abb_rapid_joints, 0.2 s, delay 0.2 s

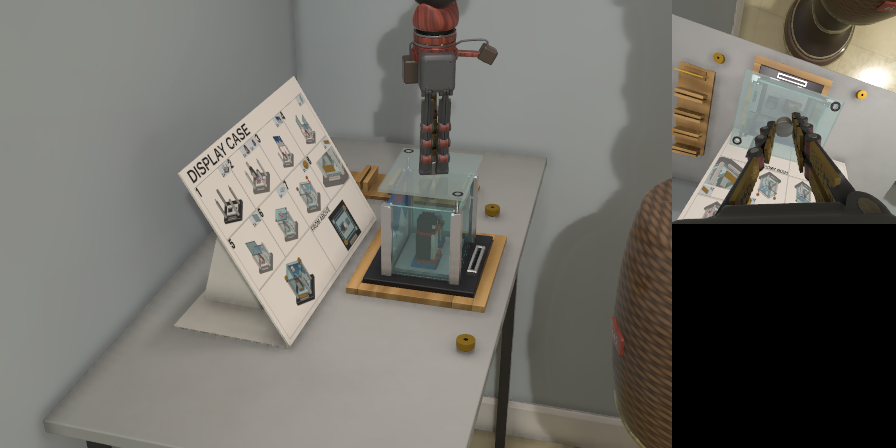R joints 30 3 37 100 0 39 -36, 452 -246 200, 0 0 -100, -9 100 0, 26. Torso joints 235. Base. Camera 527 1096 794, 5 -88 -47, -100 -4 -3
MoveAbsJ [30.4,3.5,36.8,100.3,0.3,39.1,-35.8], vmax, fine, tool0;
g_MoveTo 26.3;
Set_torso [234.7];
Set_base [0.0,0.0,0.0];

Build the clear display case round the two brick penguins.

MoveAbsJ [30.5,4.2,37.4,100.1,0.4,38.2,-36.4], vmax, fine, tool0;
g_MoveTo 18.0;
Set_base [0.1,-0.3,0.0];
